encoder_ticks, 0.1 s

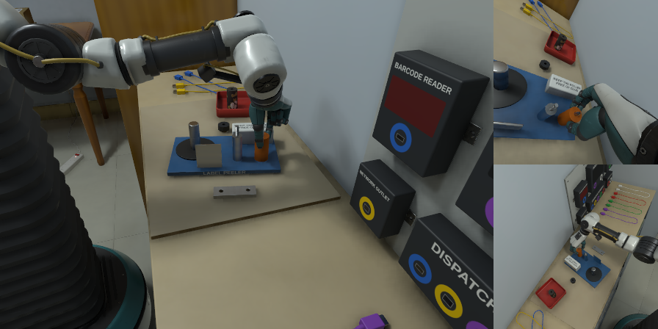R joints 46 18 51 45 -80 -60, 608 -319 78, 0 0 -100, 66 75 0, 24, tips 15 27 124, 24 66 125, 6 66 125, -10 43 56, -22 42 51. Torso joints 436. Base. Camera 311 -850 443, 36 73 -59, 90 -43 1
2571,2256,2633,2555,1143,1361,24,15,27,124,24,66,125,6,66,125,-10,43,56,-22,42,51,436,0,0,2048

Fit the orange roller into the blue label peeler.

2571,2255,2632,2554,1143,1361,26,15,25,124,24,68,125,6,68,125,-10,43,56,-21,42,51,436,0,0,2048
